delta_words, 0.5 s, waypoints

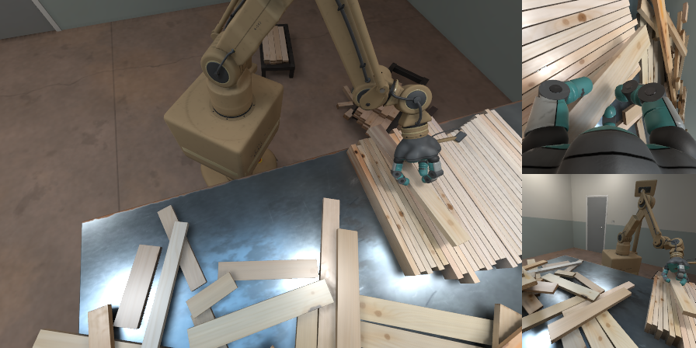R 450 576 270, 29 64 -71, -68 -38 -63, 40, tips 0 -36 119, 18 10 113, -31 18 119. Camera 717, 1 90 43, 100 -1 0

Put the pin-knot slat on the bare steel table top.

R left 167 up 7 near 12 cw 34 close 15t500512495i500500500m514491493
